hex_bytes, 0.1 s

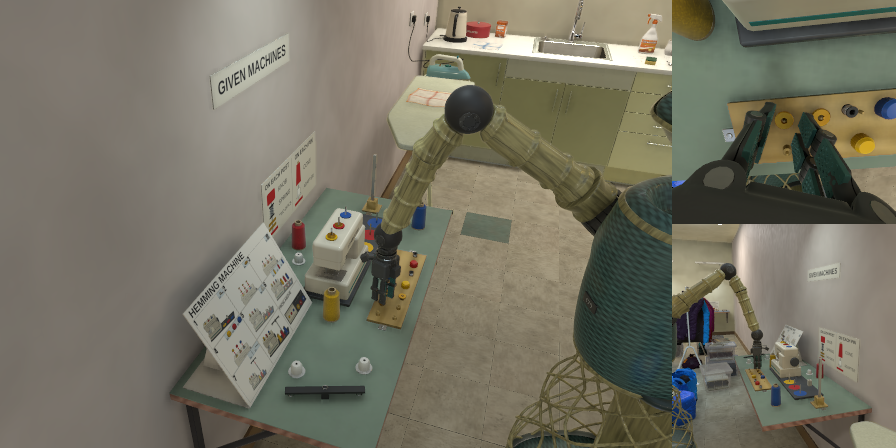R 172 1135 1369, -1 100 0, 65 0 76, 33. Base. Camera 1933, 1 54 84, 100 -2 0

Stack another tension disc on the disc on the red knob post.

7FE7FF836800800800B41800800800
